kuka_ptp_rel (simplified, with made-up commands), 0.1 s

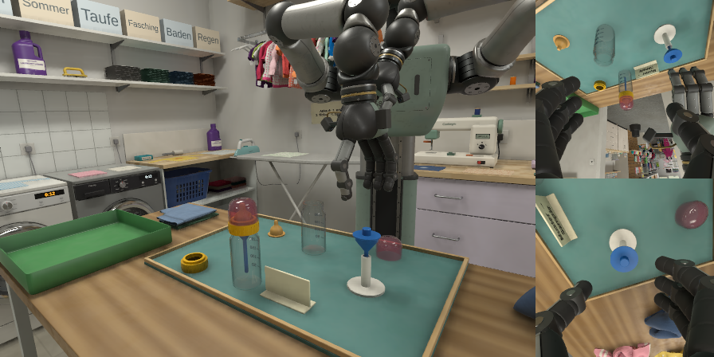R joints 113 13 -120 72 -70 30 7, 638 -102 209, 1 6 -100, -78 62 3, 69, tips 0 -46 145, 23 41 147, 0 41 147, -23 41 147. L joints 119 15 -91 121 -66 -3 57, 455 -102 320, 39 -38 -84, 79 61 9, 94, tips 0 56 145, 23 -55 147, 0 -55 147, -23 -55 147. Torso joints 770. Base. Camera 1219 -114 337, -94 -27 -19, -27 96 -5

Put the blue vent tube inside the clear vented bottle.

R: PTP_REL {A1 -0.77, A2 -1.18, A3 -0.63, A4 -0.71, A5 0.14, A6 -0.61, A7 -0.44}
R: GRIP(61.8)
R: SET_thumb({thumb_x 0.0, thumb_y -12.3, thumb_z 1.0})
R: SET_index({index_x 0.0, index_y 7.2, index_z 0.2})
R: SET_middle({middle_x 0.0, middle_y 7.2, middle_z 0.2})
R: SET_ring({ring_x 0.0, ring_y 7.2, ring_z 0.2})
L: PTP_REL {A1 -1.32, A2 -0.27, A3 0.30, A4 1.30, A5 -0.12, A6 -3.41, A7 8.68}
L: GRIP(95.0)
